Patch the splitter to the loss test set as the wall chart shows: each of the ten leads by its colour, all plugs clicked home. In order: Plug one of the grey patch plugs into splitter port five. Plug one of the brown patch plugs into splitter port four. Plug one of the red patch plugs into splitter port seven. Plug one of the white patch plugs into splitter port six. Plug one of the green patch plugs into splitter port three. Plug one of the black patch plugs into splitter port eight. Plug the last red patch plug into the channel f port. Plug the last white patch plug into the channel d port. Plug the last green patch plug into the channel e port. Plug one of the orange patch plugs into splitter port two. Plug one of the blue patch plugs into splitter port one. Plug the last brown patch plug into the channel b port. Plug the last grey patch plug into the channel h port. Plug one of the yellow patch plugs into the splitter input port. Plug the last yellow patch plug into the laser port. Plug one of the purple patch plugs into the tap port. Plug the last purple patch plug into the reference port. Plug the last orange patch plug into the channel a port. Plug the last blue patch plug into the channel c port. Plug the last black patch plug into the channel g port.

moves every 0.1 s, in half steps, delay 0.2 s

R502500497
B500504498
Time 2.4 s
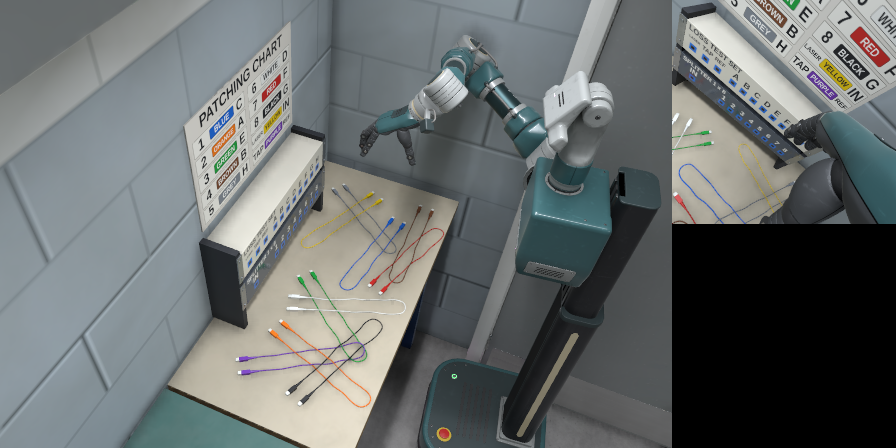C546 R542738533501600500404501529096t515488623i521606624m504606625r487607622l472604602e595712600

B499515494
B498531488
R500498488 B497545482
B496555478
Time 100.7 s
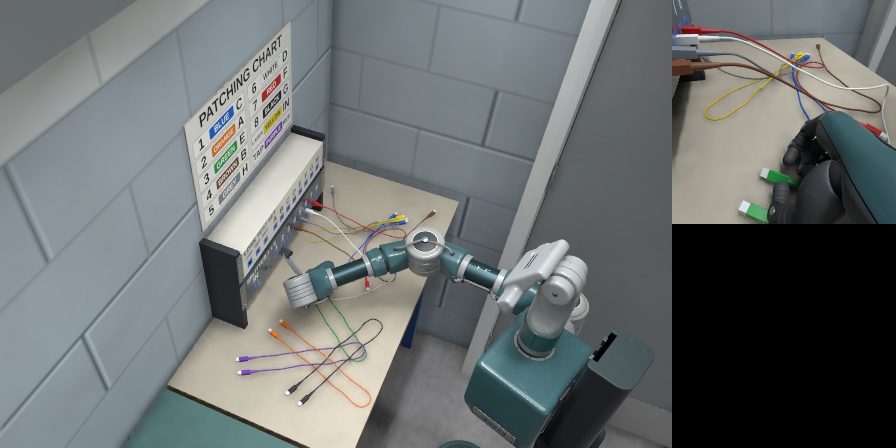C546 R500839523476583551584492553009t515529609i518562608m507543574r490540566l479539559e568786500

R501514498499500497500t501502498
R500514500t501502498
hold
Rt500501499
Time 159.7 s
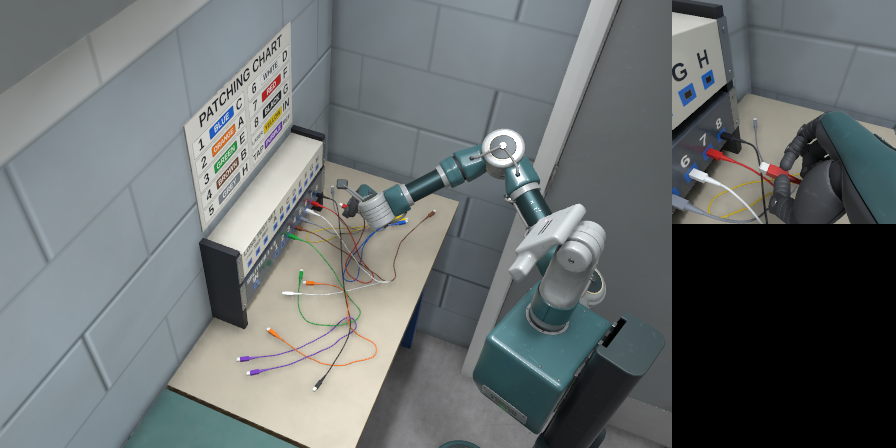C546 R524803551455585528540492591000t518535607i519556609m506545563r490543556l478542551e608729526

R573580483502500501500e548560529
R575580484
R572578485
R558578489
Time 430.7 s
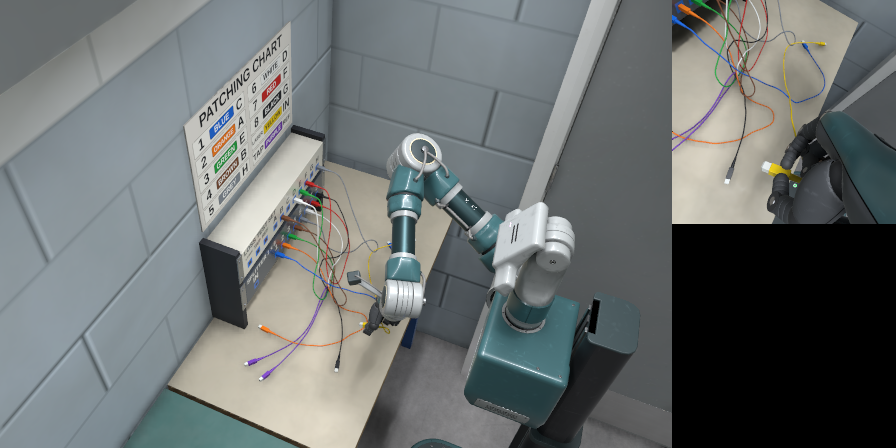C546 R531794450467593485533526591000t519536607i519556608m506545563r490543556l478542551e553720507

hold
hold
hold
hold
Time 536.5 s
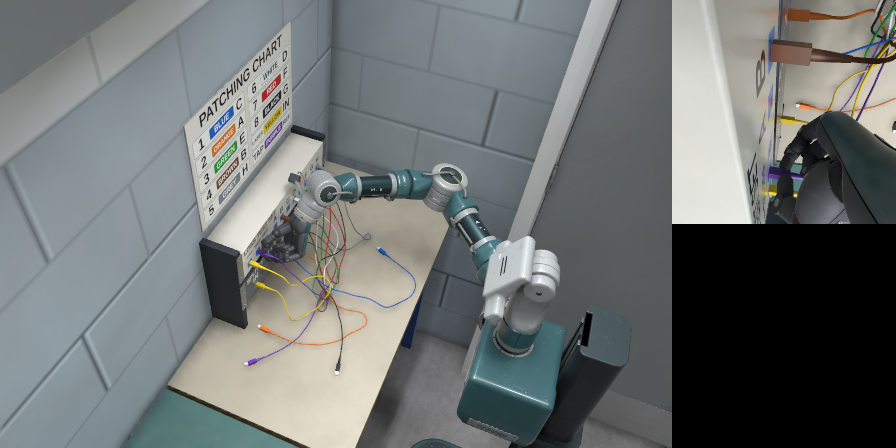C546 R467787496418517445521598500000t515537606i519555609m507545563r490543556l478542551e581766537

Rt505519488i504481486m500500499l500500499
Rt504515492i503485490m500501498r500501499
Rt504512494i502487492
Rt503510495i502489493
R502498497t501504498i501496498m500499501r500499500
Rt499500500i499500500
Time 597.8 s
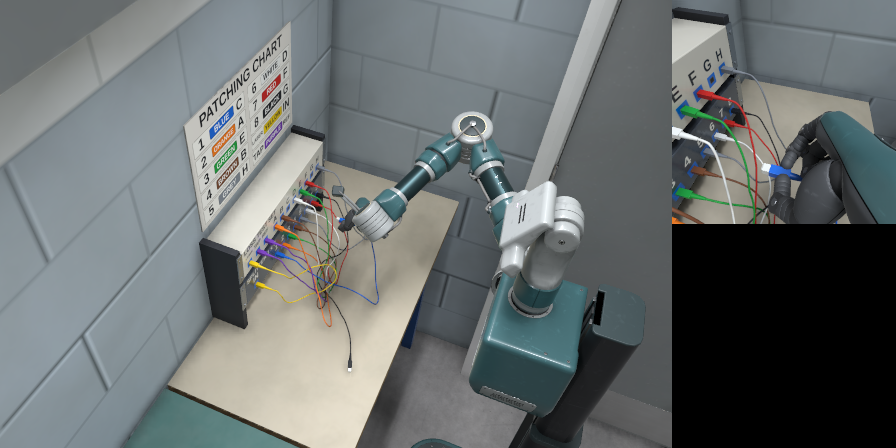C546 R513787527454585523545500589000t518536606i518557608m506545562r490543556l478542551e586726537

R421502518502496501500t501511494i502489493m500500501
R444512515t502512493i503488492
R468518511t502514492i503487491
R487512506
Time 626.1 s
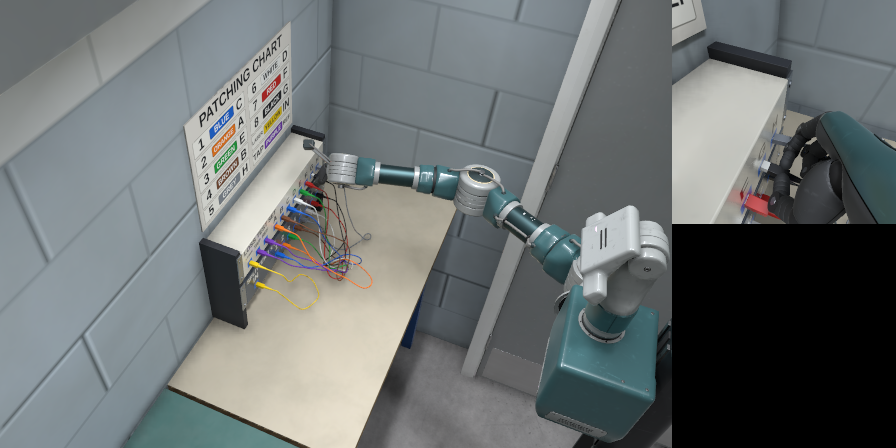C546 R502789567456588520540499591000t519536606i520556608m507545563r490543556l478542551e594749517

hold
hold
hold
hold
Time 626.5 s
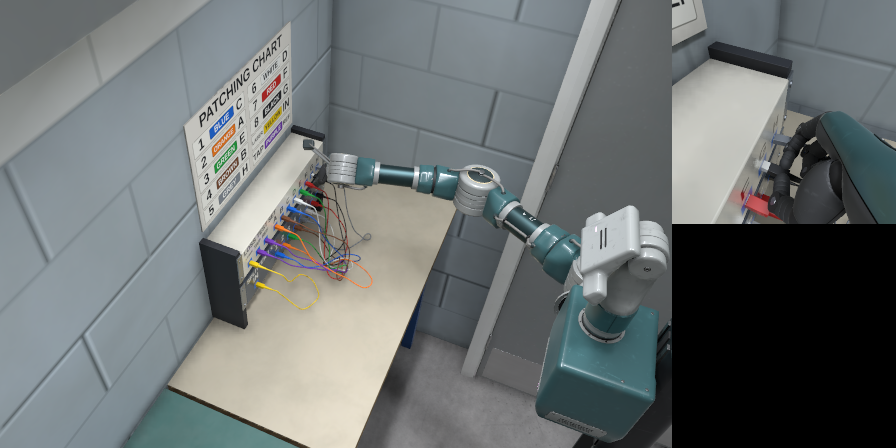C546 R502789567456588520540499591000t519536606i520556608m507545563r490543556l478542551e594749517

hold
R496498500
R496494500
Rt502514491
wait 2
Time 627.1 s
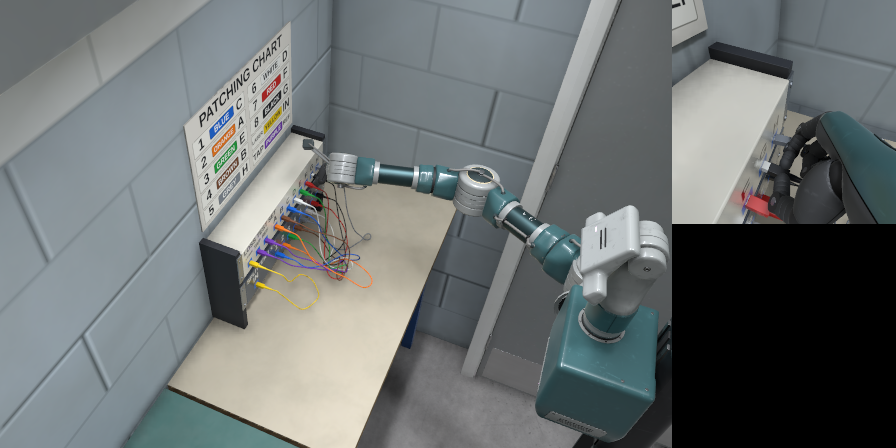C546 R501789567456588520540499592000t518536606i520556608m507545563r490543556l478542551e594749517

hold
R497494498
hold
R495494497
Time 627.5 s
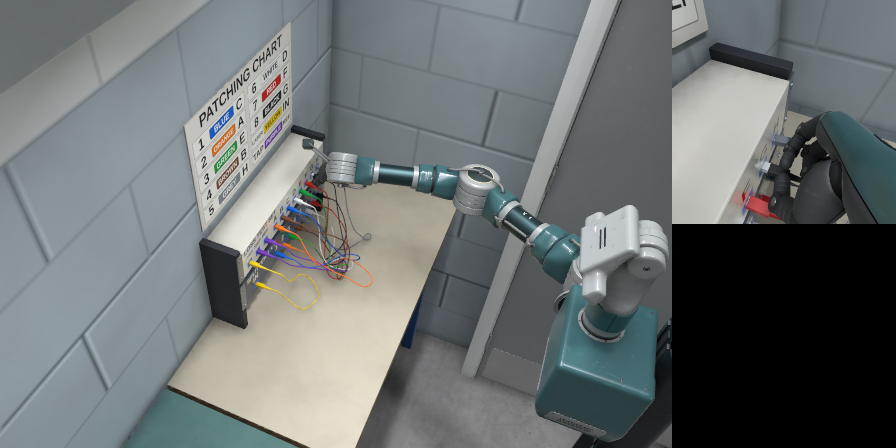C546 R501789567456588520540499592000t518536606i520556608m507545563r490543556l478542551e594749517

hold
hold
R495494497t504516490i502485490
R493494496499502502500t504521487i503481487
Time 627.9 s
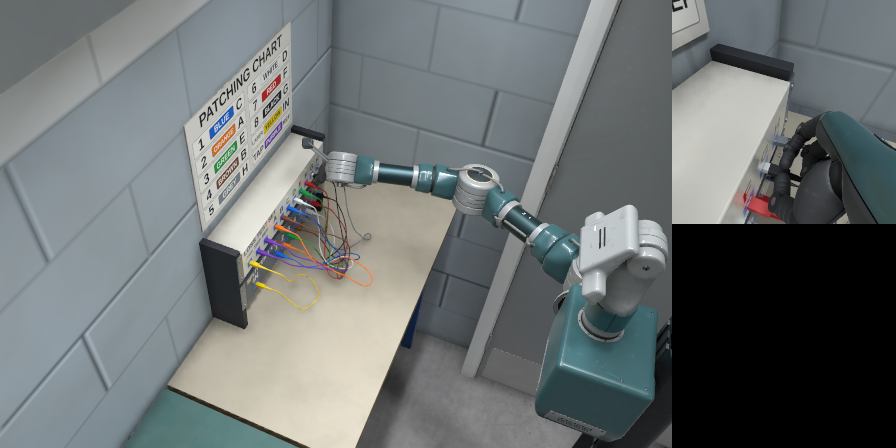C546 R501788567456588520540499592000t518536606i520556608m507545563r490543556l478542551e594749517

R492494498499504502500t504521486
R494494499502504501500t504522485
R491496499502502501500i505480486
R491496499500502500500
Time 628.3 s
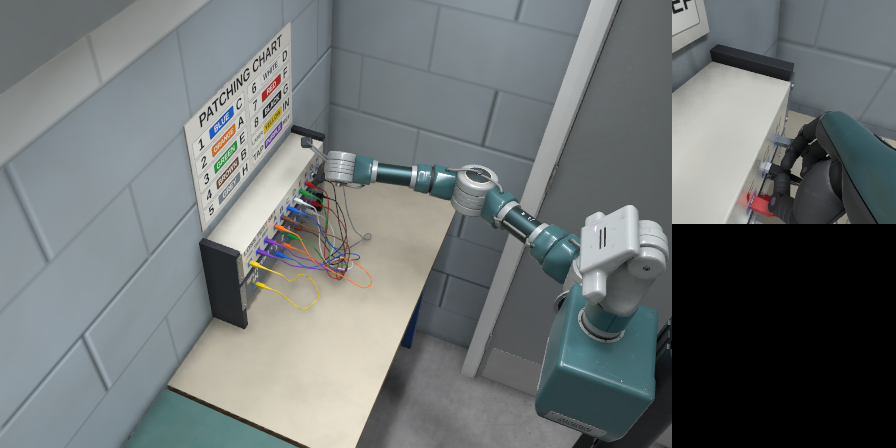C546 R501788567456588520542500591000t518536606i518556608m507545563r490543556l478542551e593749516

R488496500
R488496500
hold
R495496497
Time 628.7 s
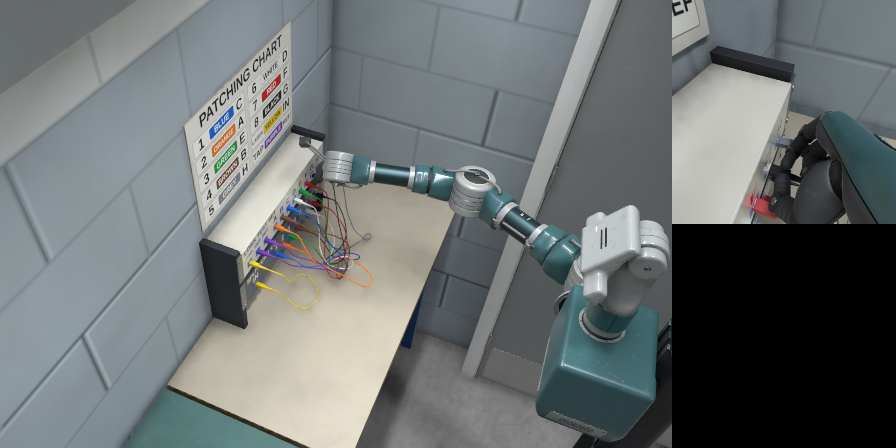C546 R500788568457588521543500590000t518536606i518556609m507545563r490543556l478542551e591749515

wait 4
R497496498
R499498497
R501498498
R504500498
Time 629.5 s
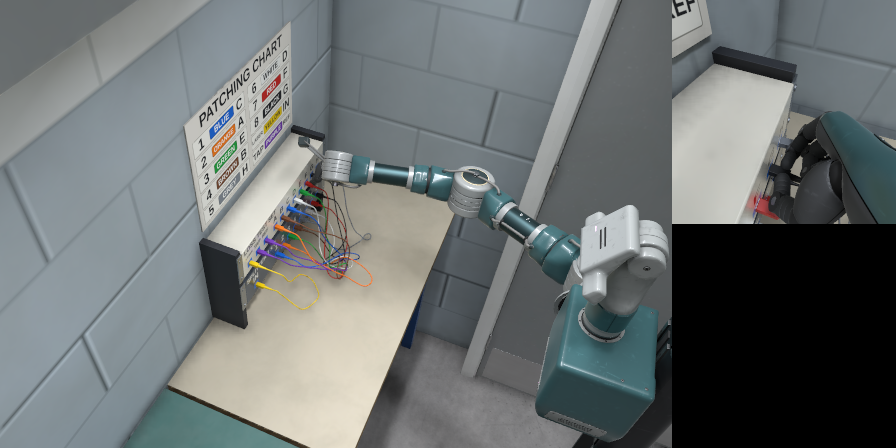C546 R499788568457588521543500590000t518536606i518557609m507545563r490543556l478542551e591749515

hold
hold
hold
hold
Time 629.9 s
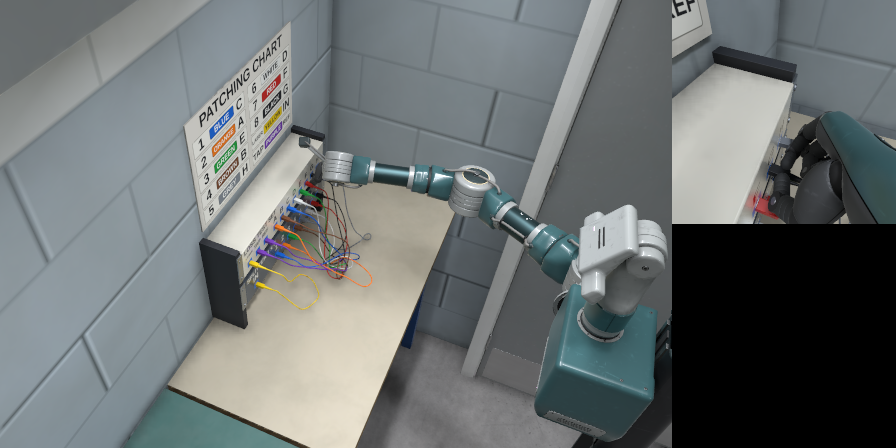C546 R500788568457588521543500590000t518536606i518556609m507545563r490543556l478542551e591749516

Rt504519488i504482488
Rt502509496i502492496
Rt500499500i500501500
hold
Rt499498500i499502500
Rt499497500i499503500
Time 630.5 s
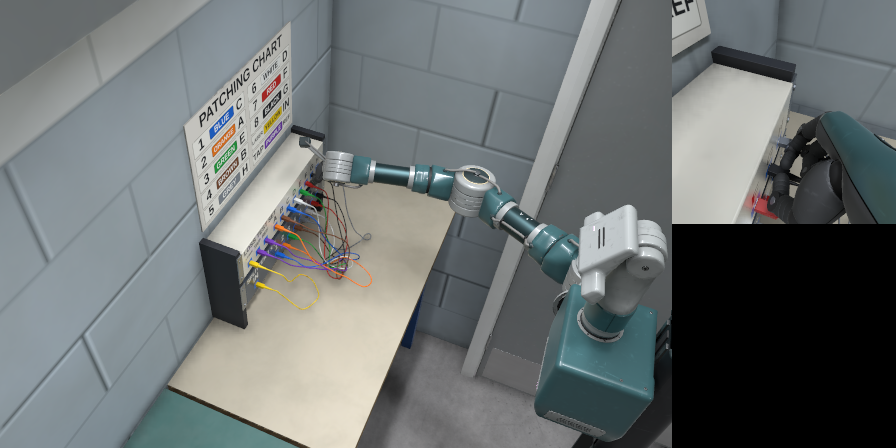C546 R500788568457588521543500590000t519535606i519557609m507545563r490543556l478542551e592749516

Rt500495501i499505500
Rt500495501i499505500
Rt500496500i499505500
Rt500497500i499504501
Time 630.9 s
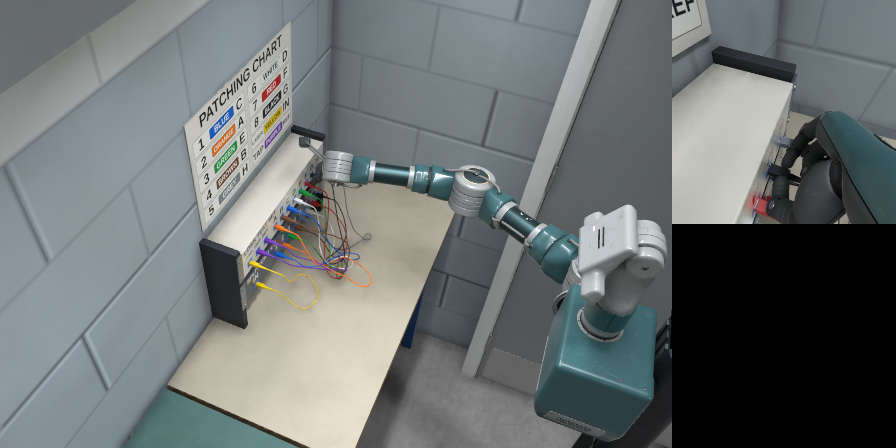C546 R500788568457588521543500590006t519531606i518560608m507545563r490543556l478542551e592749516

Ri499504501
hold
hold
hold
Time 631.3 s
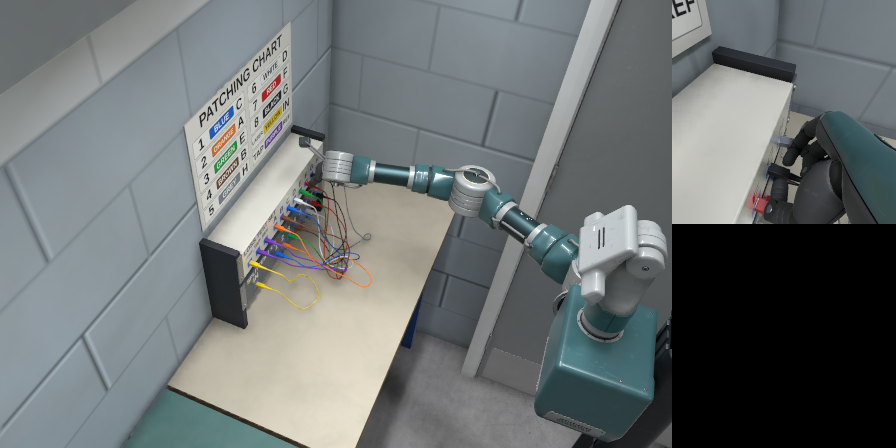C546 R500788567457588521543500590009t519530606i518561608m507545563r490543556l478542551e592749516

R504498498i499503502
R511486493t499500500
R522470487
R535458470t500502500
R546456451499498502500t500502500i500499499m500499505r500498504l501498502
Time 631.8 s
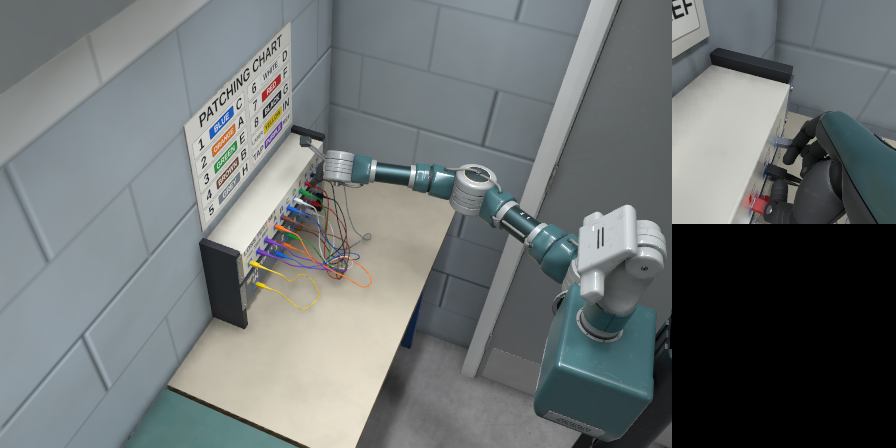C546 R502785567457588521543500590010t518529606i517564610m507545563r490543556l478542551e594747517

R537468427500496500500t500502500i501498498m500499506l500499502
R518484408500496500500m500500506r500498507l501498506
R497498405498496499500m500500506r500499504l500499504
R487502413i500499500m500500505
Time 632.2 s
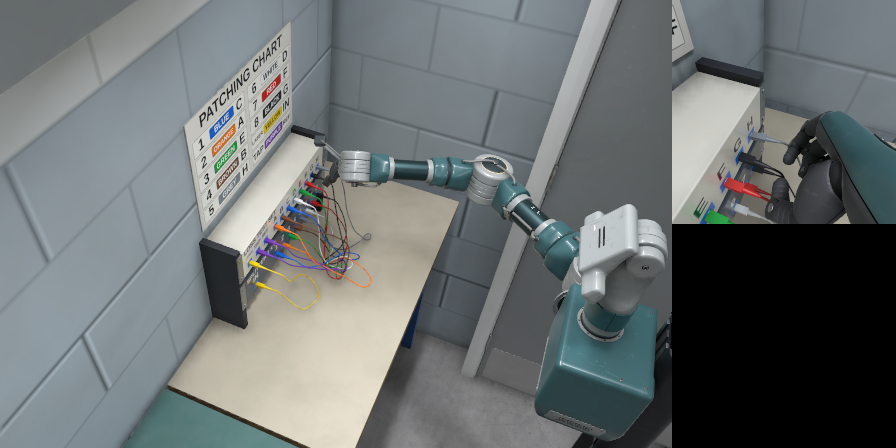C546 R509779553456587520541500591007t518531606i518563608m507544568r490541560l479540554e602746522

R489502430498500496500m500500504r500500502l500500502
R493502449
R496500472r500500502l500500502
Rr500500502
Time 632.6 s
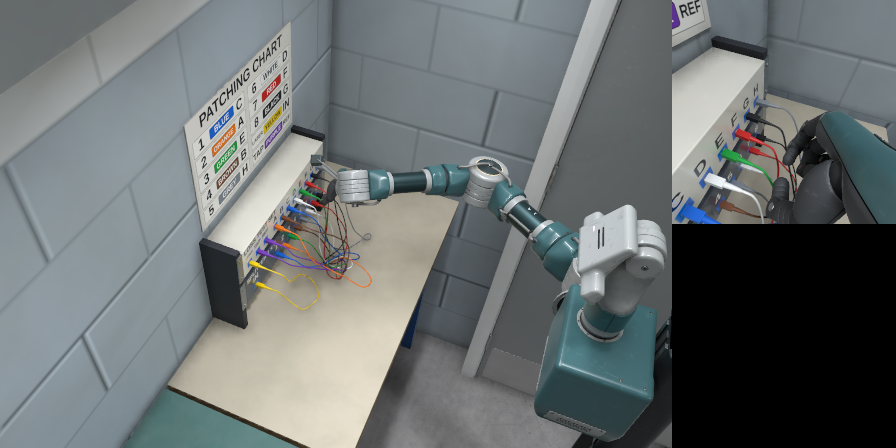C546 R506780538457588519541500591006t518532606i518562608m507544574r490541564l479540558e598746520

Rl500500501
hold
R500498496
R498496480
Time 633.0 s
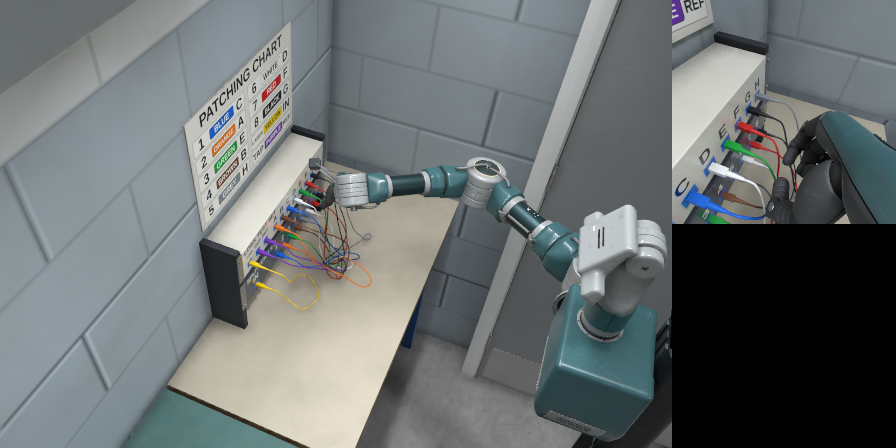C546 R506780537457588519541500591006t518532606i518562608m507544574r490541566l478540559e598746520

R493496461502498501500
R487496436501496503500
R482496417501496503500
R480496406501496503500
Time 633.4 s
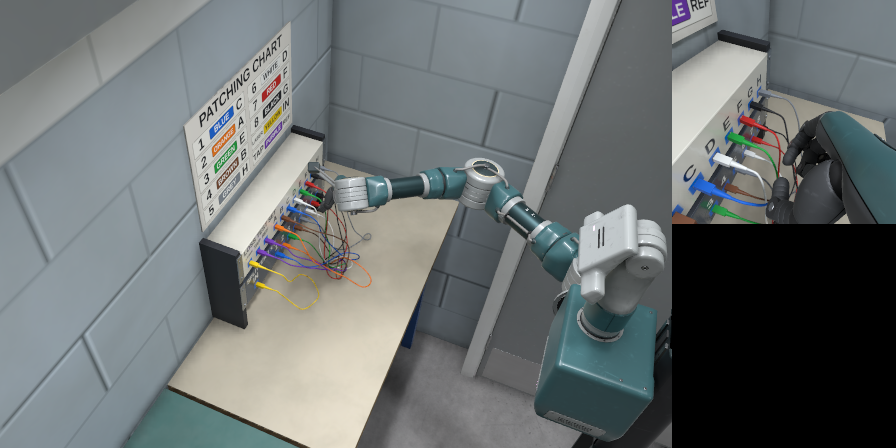C546 R505779532456588519540500592006t518532606i518562608m507544574r490541566l478540559e597746519

R477496399502496504500
R476496397501494503500
R479494396502494501500
R481494404502496501500
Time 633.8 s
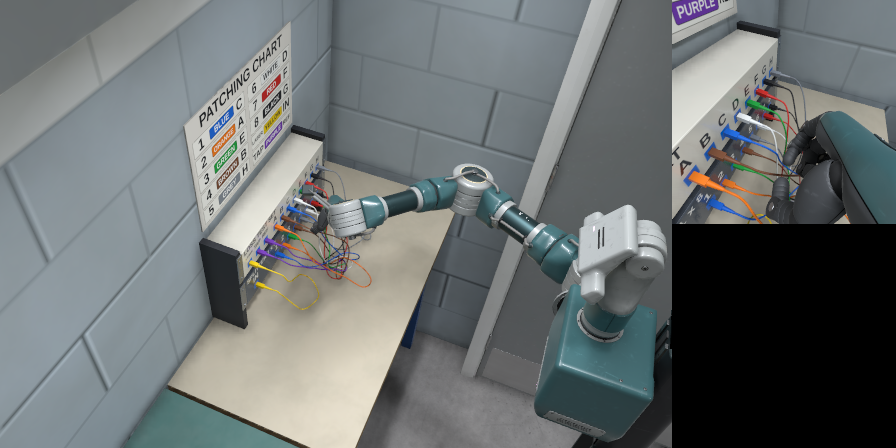C546 R500779513454587518537500593006t518532606i518562608m507544574r490541566l478540559e589746514

R483496412501496503500
R485498432501496503500
R491498453
R497498475
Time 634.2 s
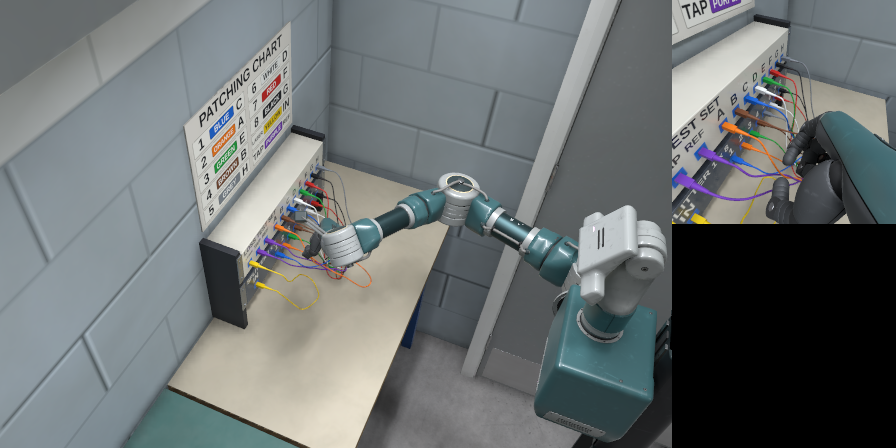C546 R495778492452586517534500594006t518532606i518562608m507544574r490541566l478540559e579746504

R500498488
hold
hold
R519490493t499496501i499505500
R537480489501500503500t499490501i499510500
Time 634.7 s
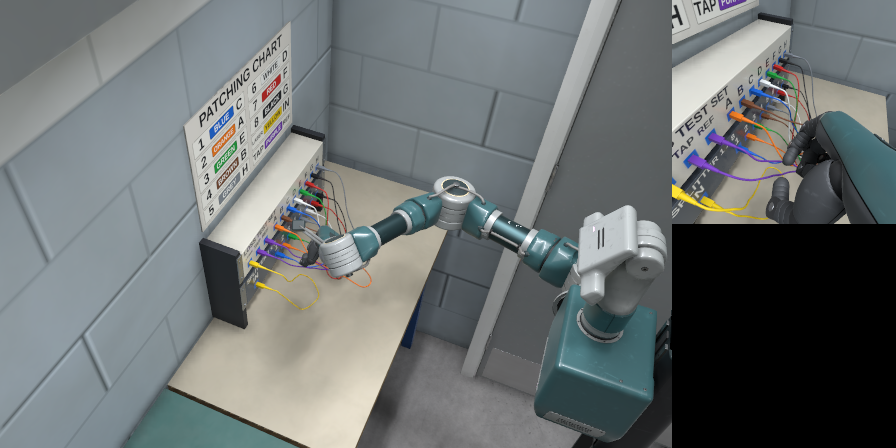C546 R495778489452586517533500594006t518532606i518562608m507544574r490541566l478540559e577745502

R559468487t498486502i498515499
R573464483501500503500t498488502i498514502e538412530
R577462481501498503500t498491502e543402529
R571464482501500503500e540422519
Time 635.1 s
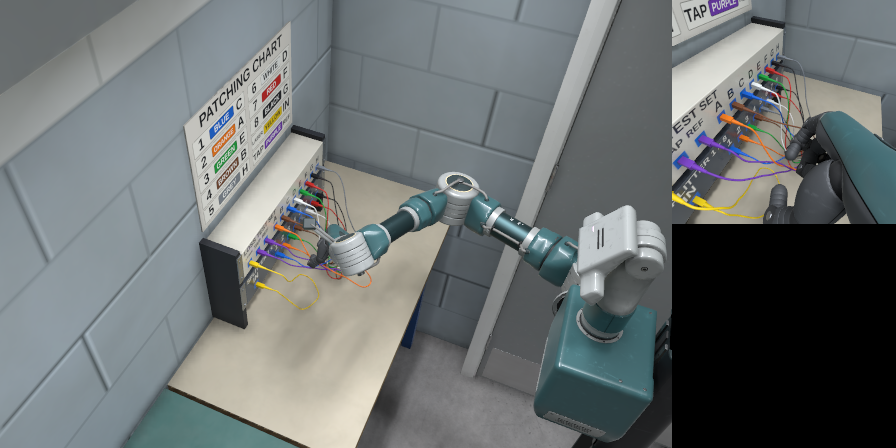C546 R502774487450585517533500594021t517523607i517572608m507544574r490541566l478540559e580743506

R555474486e530446511
R537480489e524456507
R520490494e512476503
Re503492499
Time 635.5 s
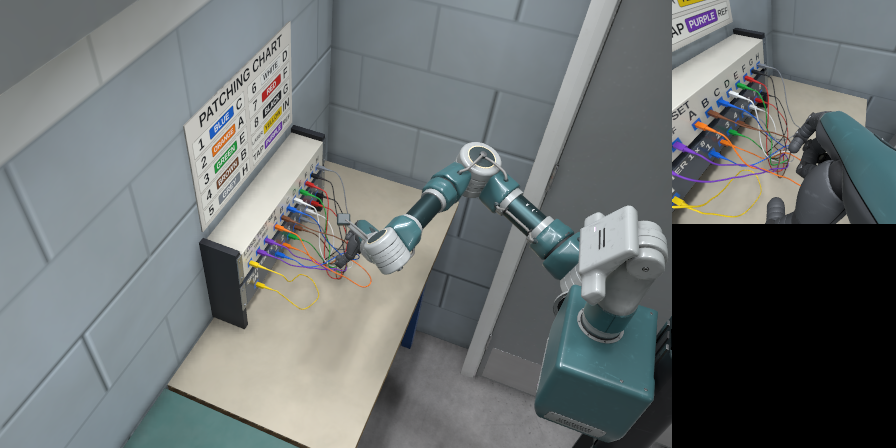C546 R517766484448584518533500594034t515514609i515581610m507544574r490541566l478540559e589724510

hold
hold
hold
hold
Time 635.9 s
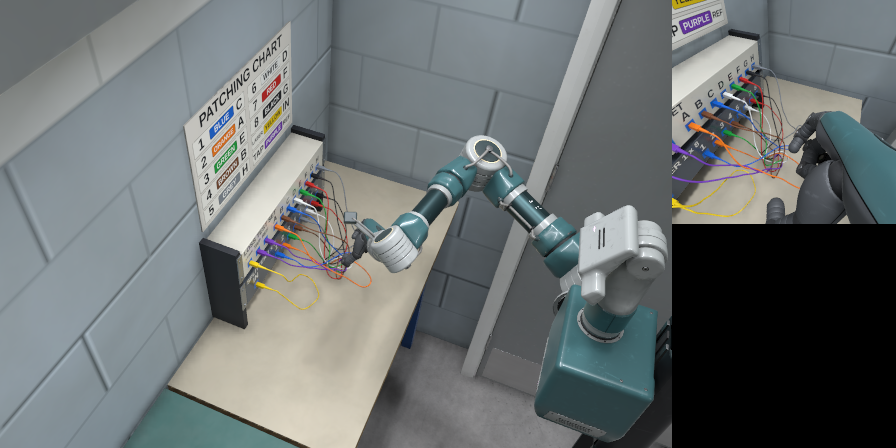C546 R518766484449584518533500594034t515514609i515581610m507544574r490541566l478540559e590723510

hold
hold
hold
hold
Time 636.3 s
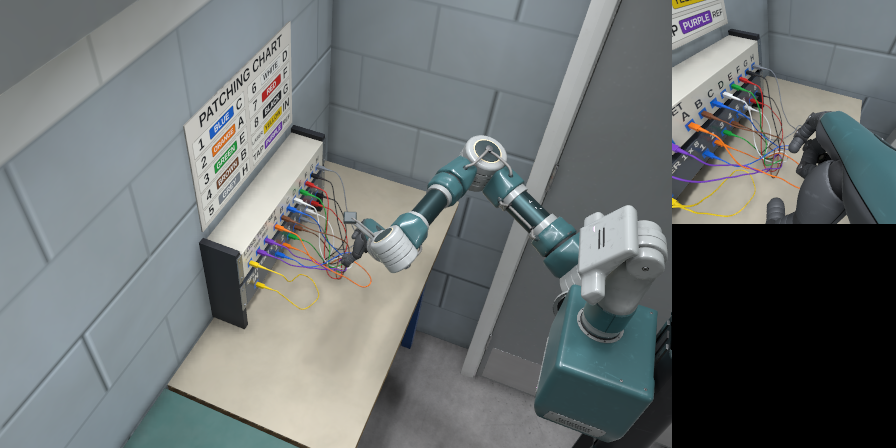C546 R518766484449584518533500594034t515514609i515581610m507544574r490541566l478540559e590723510

hold
hold
hold
hold
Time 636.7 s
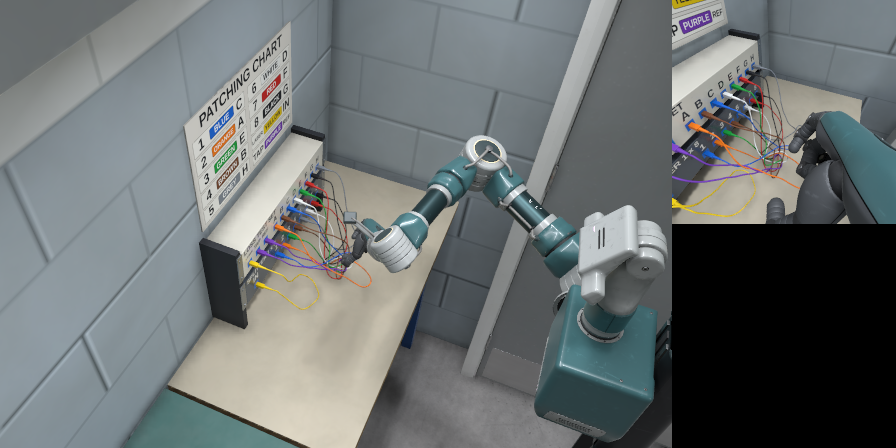C546 R518766484449584518533500594034t515514609i515581610m507544574r490541566l478540559e590723510

done
